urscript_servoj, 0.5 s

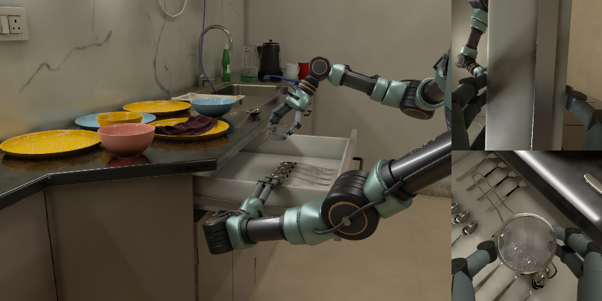R joints 17 63 92 81 -78 44, 562 -473 150, 47 30 -83, 71 -68 16, 56, tips 0 -38 145, 12 37 146, -12 34 147. L joints 40 -16 28 -104 92 70, 503 -153 35, -29 -96 -1, 0 1 -100, 88, tips 0 52 146, 12 -54 147, -12 -52 147. Torso joints 551. Camera 280 894 470, 31 -91 -27, -95 -32 -1
servoj([0.2976, 1.1066, 1.6081, 1.4079, -1.3587, 0.7678]) # right
rq_move(142) # right
set_thumb([0.000, -0.038, 0.145]) # right
set_index([0.012, 0.037, 0.146]) # right
set_middle([-0.012, 0.034, 0.147]) # right
servoj([0.7016, -0.2733, 0.4971, -1.8154, 1.6075, 1.2186]) # left
rq_move(77) # left
set_thumb([0.000, 0.052, 0.146]) # left
set_index([0.012, -0.054, 0.147]) # left
set_middle([-0.012, -0.052, 0.147]) # left
set_torso([0.551])

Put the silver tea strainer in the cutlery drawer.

servoj([0.2959, 1.0407, 1.3617, 1.3597, -1.2760, 0.5965]) # right
rq_move(172) # right
set_thumb([0.000, -0.028, 0.144]) # right
set_index([0.012, 0.029, 0.146]) # right
set_middle([-0.012, 0.027, 0.146]) # right
servoj([0.6776, -0.2745, 0.5280, -1.8138, 1.6254, 1.2264]) # left
rq_move(107) # left
set_thumb([0.000, 0.016, 0.140]) # left
set_index([0.012, -0.024, 0.145]) # left
set_middle([-0.012, -0.024, 0.145]) # left
